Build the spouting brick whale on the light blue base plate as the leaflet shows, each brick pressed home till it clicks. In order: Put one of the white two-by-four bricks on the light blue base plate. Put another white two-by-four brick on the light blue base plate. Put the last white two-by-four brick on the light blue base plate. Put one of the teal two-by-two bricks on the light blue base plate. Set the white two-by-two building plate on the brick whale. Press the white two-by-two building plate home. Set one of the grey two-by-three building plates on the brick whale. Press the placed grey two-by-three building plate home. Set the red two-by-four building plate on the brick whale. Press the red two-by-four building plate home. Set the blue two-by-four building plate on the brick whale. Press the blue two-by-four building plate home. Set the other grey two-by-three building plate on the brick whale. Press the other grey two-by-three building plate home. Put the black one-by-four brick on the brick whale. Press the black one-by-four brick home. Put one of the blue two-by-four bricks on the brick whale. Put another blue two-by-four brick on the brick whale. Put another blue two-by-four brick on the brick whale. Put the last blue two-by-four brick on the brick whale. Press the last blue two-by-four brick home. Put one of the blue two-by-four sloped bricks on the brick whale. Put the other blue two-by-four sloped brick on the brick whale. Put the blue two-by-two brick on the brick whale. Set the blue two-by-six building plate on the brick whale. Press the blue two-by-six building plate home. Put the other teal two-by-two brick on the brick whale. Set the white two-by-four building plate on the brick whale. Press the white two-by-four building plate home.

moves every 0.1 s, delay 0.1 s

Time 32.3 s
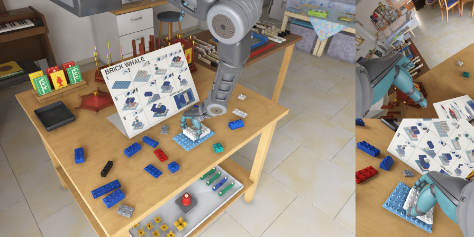C538 R517674455499600498433501574057t514509624i524582625m506582625r490542559e536543408 L516589558499600501425500434096t515512623i521394624m504394625r487393622e433548606

Rt504542489r500501498
hold
hold
R500502500501500499500
R500503500502500498500
R500503500
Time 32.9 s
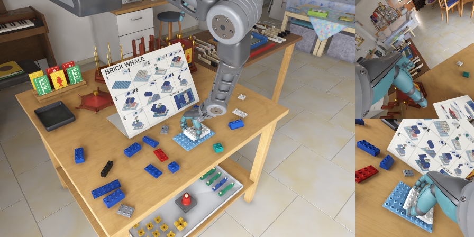C538 R517674455500600499433501574057t515510624i523582625m506582625r490543556e535543408 L516589558499600501425500434096t515512623i521394624m504394625r487393622e433548606

R501503501
R500502502
R499501502
R500501500
R501501498
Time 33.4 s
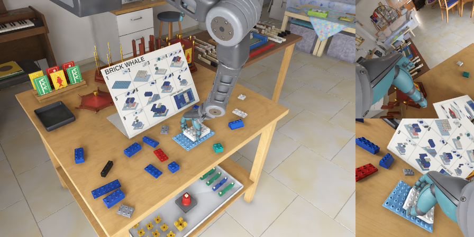C538 R517675456501600499433501574057t515509624i523582625m506582625r490543556e535544408 L516589558499600501425500434096t515512623i521394624m504394625r487393622e433548606

hold
R499501500
R499501500
R499502499
R499504499
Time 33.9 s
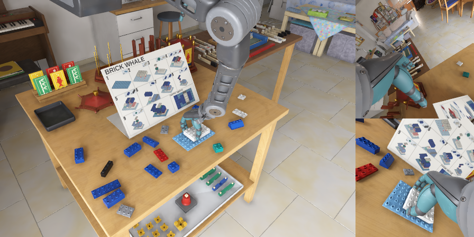C538 R518675455501600499433501574057t515509624i523582625m506582625r490543556e535544408 L516589558499600501425500434096t515512623i521394624m504394625r487393622e433548606

R499507499
R499511498
R499513497499500500500
R499512497
R499510497
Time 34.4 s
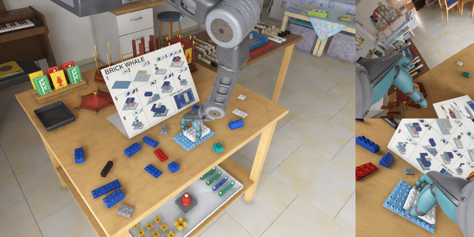C538 R517677455500600500433500574057t515509624i523581625m506581625r490543556e535546408 L516589558499600501425500434096t515512623i521394624m504394625r487393622e433548606

hold
R499510497499500499500
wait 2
R500504499t501522497i499490499m500489498
R500499500500500500500t499500500i500499500m500499500
R500499500t500498500i500502500m500502500
R501499500t500497500i500504500m500504500
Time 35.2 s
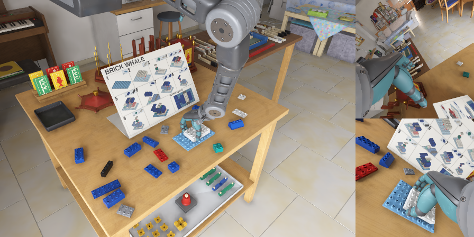C538 R517676455500600499433501574059t514507624i523581625m506581625r490543556e535545408 L516589558499600501425500434096t515512623i521394624m504394625r487393622e433548606

Rt501492499i500511500m500510500r500499502
R500499501t501494500m500510500r500499505
R500496500t501498500i500504500m500505500r500499505
R500492500r500499505
R501486500t500503500r500499505
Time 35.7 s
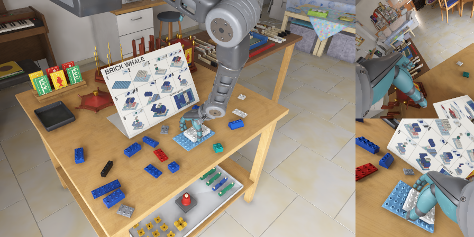C538 R517676456500600500433500574077t515500624i523592625m506592625r490542561e535545408 L516589558499600501425500434096t515512623i521394624m504394625r487393622e433548606

R501483500r500499504
R500487500
hold
R499500500
hold
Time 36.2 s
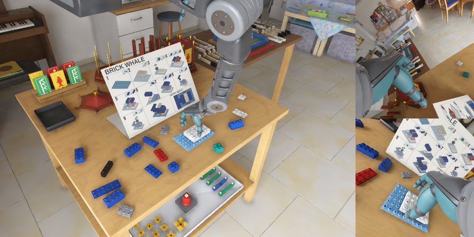C538 R517670456500600500433500574074t515502624i523591625m506591625r490540566e535540405 L516589558499600501425500434096t515512623i521394624m504394625r487393622e433548606

hold
R507495496500502500500t500513500i500488500m500488500
R515490490500505500500
R528491481500512500500t500505500i500497500m500499500
R537496476500517500500t501516499i500493500m500494500r500500498
R542500473500520500500t500504500i500497500m500497500r500499500
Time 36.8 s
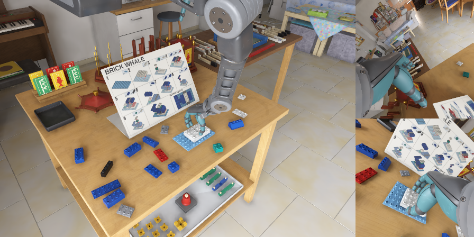C538 R523667452500600500439500579053t515513624i523581625m506582625r490540566e533537402 L516589558499600501425500434096t515512623i521394624m504394625r487393622e433548606

R541502474500519500500t501517497i500489499m500489498r500500498
R535505477500517500500t499494500i500501500m500499500r500500501
R528508482500514500500t499493501
R517509489500509499500
R508509495
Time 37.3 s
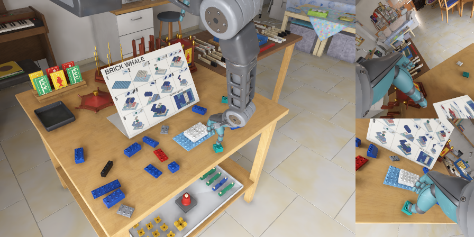C538 R541668440500600500465500594043t515519624i523577625m506577625r490540565e531537399 L516589558499600501425500434096t515512623i521394624m504394625r487393622e433548606

R502506498
R501503500500500500500
hold
R500500500
hold
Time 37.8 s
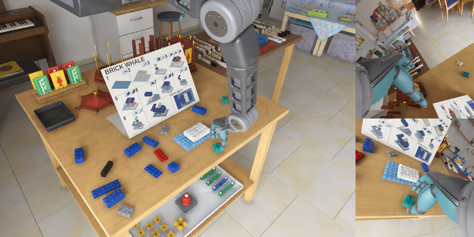C538 R544671439500600500469500595048t515515624i523578625m506578625r490540566e531539400 L516589558499600501425500434096t515512623i521394624m504394625r487393622e433548606

hold
hold
R499500499
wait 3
R500507501t500502500
R499514501t501508499i500497500m500497500
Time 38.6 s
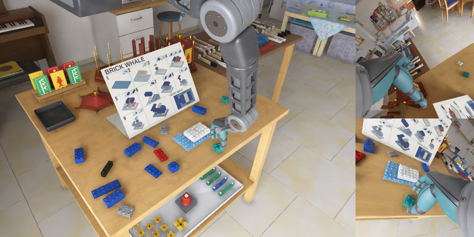C538 R544671438500600500469500595048t515515624i523578625m506578625r490540566e531539400 L516589558499600501425500434096t515512623i521394624m504394625r487393622e433548606

R499517501t500503500
R499514500t501509499i500496500m500496500r500500499
R500509500t500498500i500499500m500499500r500500501
R500505500
Rm500501500r500500501
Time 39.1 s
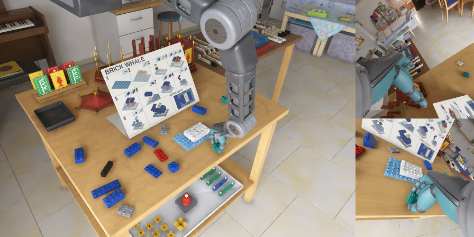C538 R543677439500600500469500595037t516523624i523575625m506574625r490540565e532545403 L516589558499600501425500434096t515512623i521394624m504394625r487393622e433548606

hold
R500500500
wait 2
Rt500505500i500496500m500496500
hold
Ri500496500m500496500
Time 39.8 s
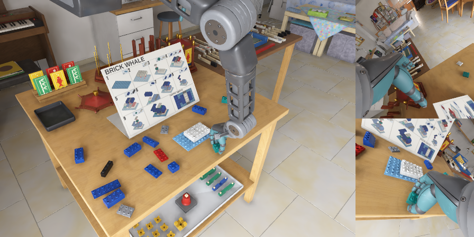C538 R543678439500600500469500595040t515519624i523574625m506574625r490540566e532545404 L516589558499600501425500434096t515512623i521394624m504394625r487393622e433548606

Rt500503500i500496500m500496500
Rt500503500i500496500m500496500
Rt500503500i500496500m500496500
Rt500499500i501500500m500498500
Rt500503500i500499500r500500499
R500498500t500504499r500500497
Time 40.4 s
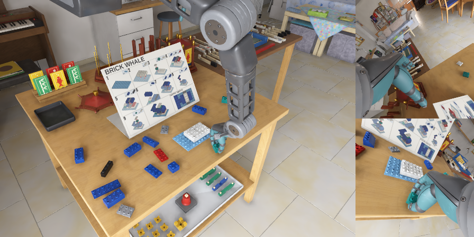C538 R543678439500600500469500595030t515523624i524568625m506568625r490540566e532545404 L516589558499600501425500434096t515512623i521394624m504394625r487393622e433548606

R500494500t500506499i500498499
R500488500i500497499m500498499r500500497
R501481499r500500497
R494477502500498500500r500501498
R482477506500495500500r500501498
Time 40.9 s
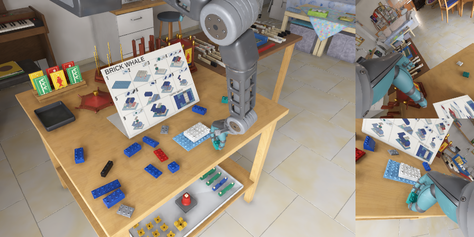C538 R543672438500600500469500595029t515525624i524568625m506568625r490540562e531541401 L516589558499600501425500434096t515512623i521394624m504394625r487393622e433548606

R466483511500490501500
R453490515500485501500
R447495517500481501500
R446498518501479500500
R454502515501481500500e506505508
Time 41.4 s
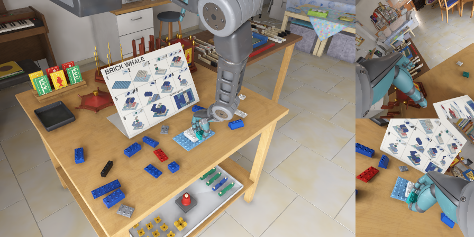C538 R523666445500600500448500585029t515525624i524568625m506568625r490541560e530534397 L516589558499600501425500434096t515512623i521394624m504394625r487393622e433548606

R466506511500486500500
R480507507500491500500
R490507502
R497505500
hold
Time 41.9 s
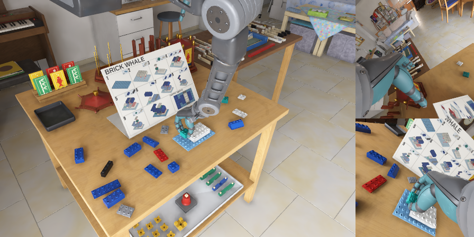C538 R511669449501600500433500574029t515525624i524568625m506568625r490541560e532537401 L516589558499600501425500434096t515512623i521394624m504394625r487393622e433548606

hold
hold
R500509500t501508499i499496500m500496499
R500516500501500499500t502520495i499491498m500490497
R500515501t504532488i498484495m499484494r500500499
R500508500t504537484i498481493m499481492r500501498
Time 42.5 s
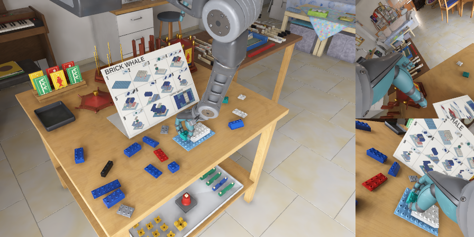C538 R511672449501600501433500574027t515526624i524568625m506568625r490541560e532541402 L516589558499600501425500434096t515512623i521394624m504394625r487393622e433548606

Rt504538484i497480494m499481492r500501497
Rt504537484
Rr500501498
Ri498480493
hold
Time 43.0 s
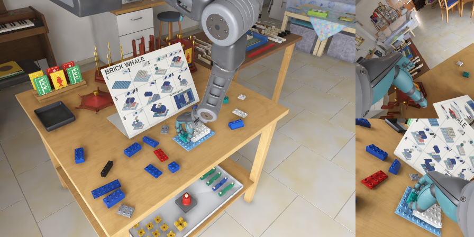C538 R511674449501600501433500574025t516527624i523567626m505567625r490543557e532542403 L516589558499600501425500434096t515512623i521394624m504394625r487393622e433548606

hold
R502502500499499502500
R503503501498499503500
R503503502
R501502501
R499501501
